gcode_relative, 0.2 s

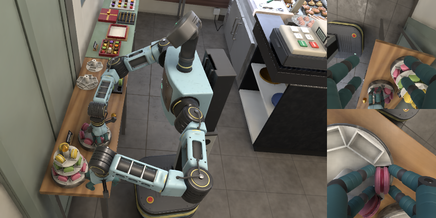R 428 48 61, 0 0 -100, -40 91 0, 17, tips 18 -16 131, 19 17 131, -19 17 131, -19 -17 131. L 411 374 241, 2 -21 -98, 99 11 0, 63, tips 19 40 131, 19 -40 131, -19 -40 131, -19 40 131. Base. Camera 378 896 1203, -19 -66 -73, -98 16 11

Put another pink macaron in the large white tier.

T1 G91 G1 X-0.1 Y0.1 Z1.7 A0.0 B0.0 C0.0 S19.4
T1 M100 (thumb) 0.0 -4.0 0.4
T1 M100 (index) 0.0 4.2 0.5
T1 M100 (middle) 0.0 4.3 0.5
T1 M100 (ring) 0.0 -3.6 0.5
